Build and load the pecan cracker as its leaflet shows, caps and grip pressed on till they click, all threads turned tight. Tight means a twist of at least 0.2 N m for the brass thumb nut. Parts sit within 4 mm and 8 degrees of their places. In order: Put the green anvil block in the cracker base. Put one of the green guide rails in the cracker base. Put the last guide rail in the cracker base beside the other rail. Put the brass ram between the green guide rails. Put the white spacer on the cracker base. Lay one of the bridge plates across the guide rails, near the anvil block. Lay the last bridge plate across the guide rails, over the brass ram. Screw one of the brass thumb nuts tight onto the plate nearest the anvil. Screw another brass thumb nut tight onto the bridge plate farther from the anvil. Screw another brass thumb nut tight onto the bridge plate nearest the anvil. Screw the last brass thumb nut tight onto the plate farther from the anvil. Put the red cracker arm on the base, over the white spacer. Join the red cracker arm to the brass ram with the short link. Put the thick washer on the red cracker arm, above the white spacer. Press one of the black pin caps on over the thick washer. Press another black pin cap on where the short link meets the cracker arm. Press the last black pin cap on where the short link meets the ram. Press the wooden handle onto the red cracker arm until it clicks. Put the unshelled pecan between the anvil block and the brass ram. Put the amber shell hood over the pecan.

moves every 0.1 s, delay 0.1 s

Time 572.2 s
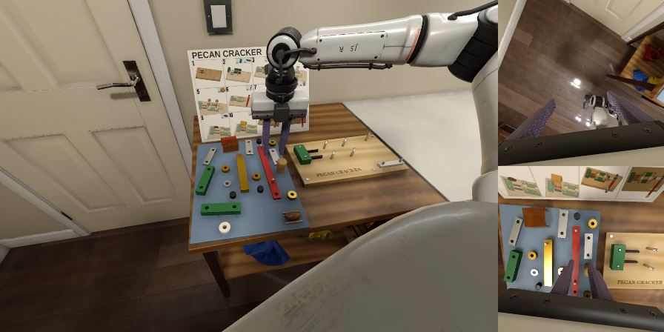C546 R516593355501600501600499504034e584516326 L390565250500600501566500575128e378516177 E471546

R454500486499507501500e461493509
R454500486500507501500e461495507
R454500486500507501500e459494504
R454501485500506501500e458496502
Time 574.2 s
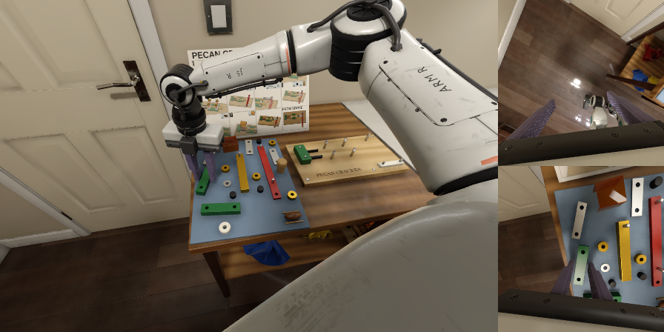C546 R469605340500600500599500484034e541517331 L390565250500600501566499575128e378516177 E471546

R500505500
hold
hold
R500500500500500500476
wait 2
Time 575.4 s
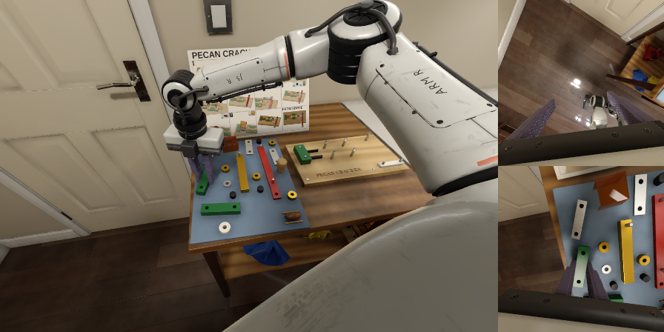C546 R469606340500600500599500483024e540518331 L390565250500600501566499575128e378516177 E471546

R506468502500511500500e508481496
R516463506500514500500
R527465509500515500500
R537475512500515500500
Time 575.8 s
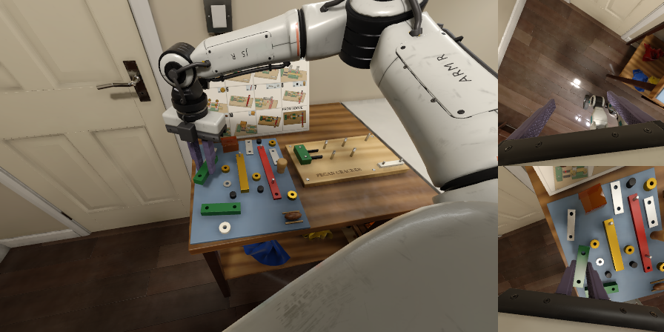C546 R472594342500600500594500467024e545511330 L390565250500600501566499575128e378516177 E471546

R543485514500516500500
R546492516500516500500
R547496516500515499500e540499495
R547499516499515499500e538500493
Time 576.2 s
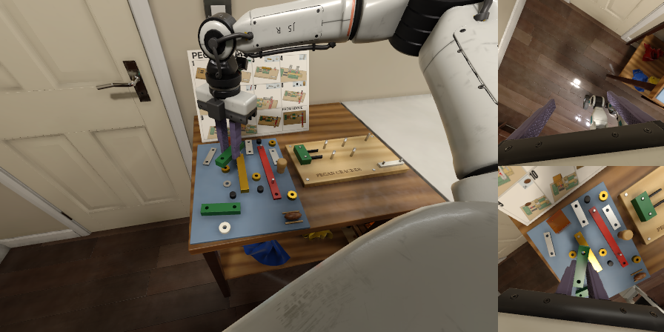C546 R490586348499600501583501445024e563508329 L390565250500600501566499575128e378516177 E471546

R547500516499516500500e538503492
R548499516500516500500
R548499516500515499500
R547499516500515499500
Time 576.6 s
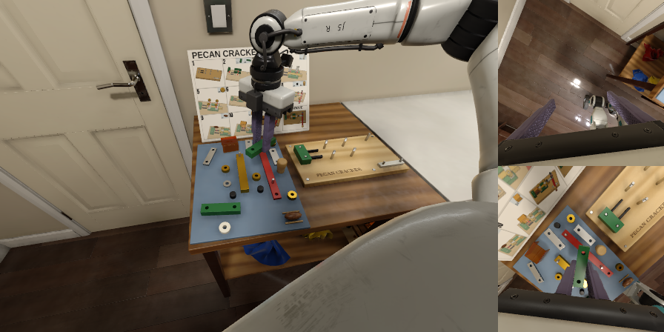C546 R512586355499600500567501426024e581509325 L390565250500600501566499575128e378516177 E471546

R546499516500516499500
R547499516500515499500e529516489
R548499516500515499500
R547499516500516500500
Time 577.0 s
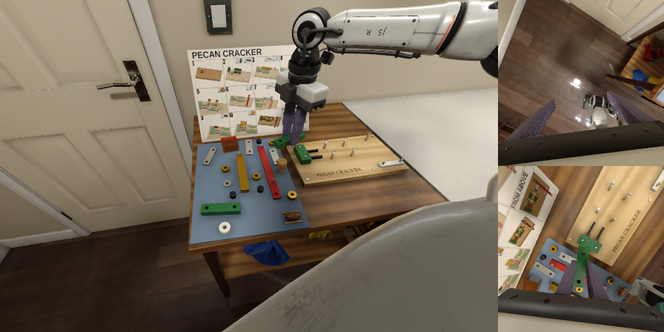C546 R533586362500600500548500412024e595515320 L390565250500600501566499575128e378516177 E471546

R547499516500516500500
R547499516500514499500
R546500516500511499500
R543501515501508499500
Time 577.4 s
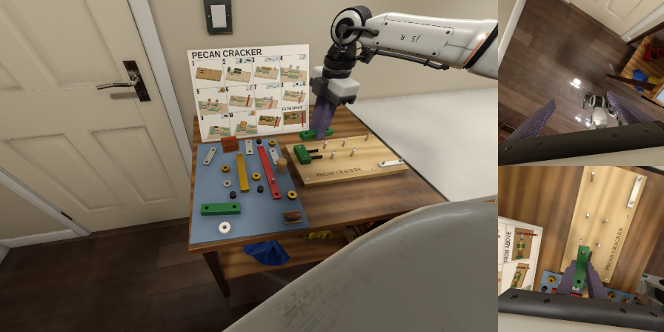C546 R554586369499600499526500403024e605521314 L390565250500600501566499575128e378516177 E471546

R539503513501505500500
R529505510
R518507506
R508507503500500499500
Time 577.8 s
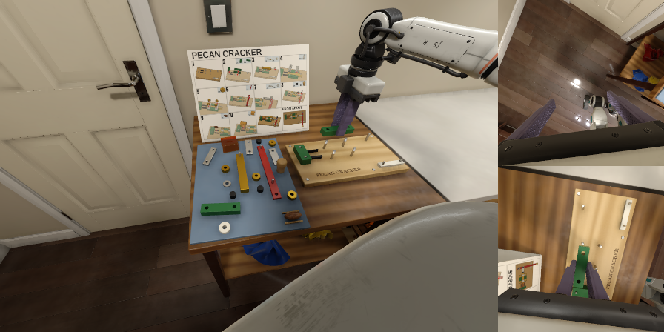C546 R571588375499600500518500402024e610526311 L390565250500600501566499575128e378516177 E471546

R502507501
R499506500
R499504500
R500502500
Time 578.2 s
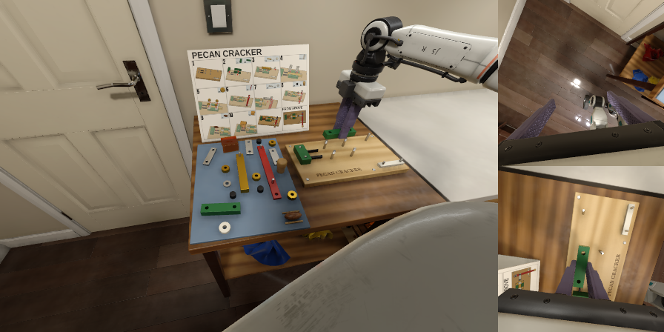C546 R573591376500600500518500402024e611527311 L390565250500600501566499575128e378516177 E471546

hold
hold
hold
R500502499
R500506499
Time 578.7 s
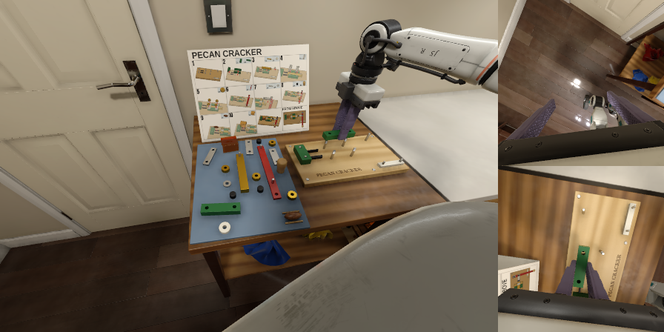C546 R574592376500600500518500402024e611527311 L390565250500600501566499575128e378516177 E471546

R500508500
R500508500
R500507499
R500506500
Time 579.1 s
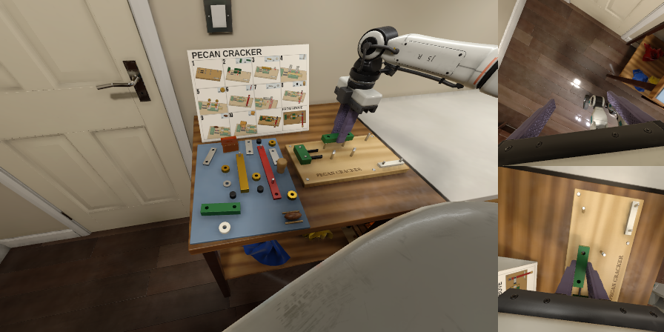C546 R574596376500600500518500402024e611528310 L390565250500600501566499575128e378516177 E471546

R500505500
R500505500
hold
hold
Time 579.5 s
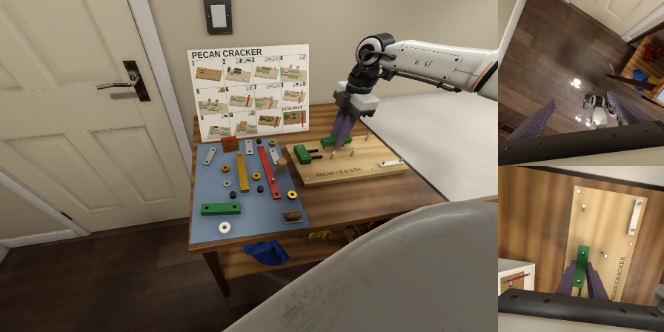C546 R573599376500600500518500402024e611528310 L390565250500600501566499575128e378516177 E471546

hold
hold
R500501500
R500503500
R500507500
